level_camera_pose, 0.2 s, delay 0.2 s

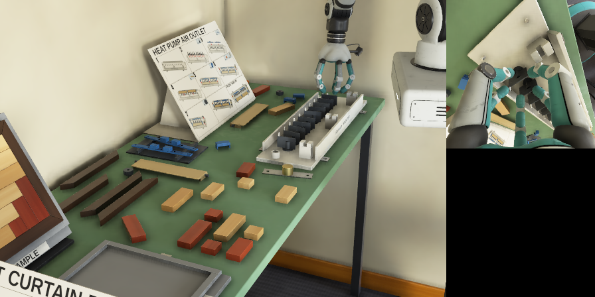R 338 618 1904, -6 99 -12, -44 -14 -89, 48, tips 0 -32 146, 32 -11 146, 19 26 146, -19 25 146, -30 -10 147. Base. Camera 688, -1 40 92, 100 3 0
R584654726494599488456486411048t500500500i500500500m500500500r500500500l500500500 B500500500

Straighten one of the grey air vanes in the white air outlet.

R576648710496599491459490409048i499501500
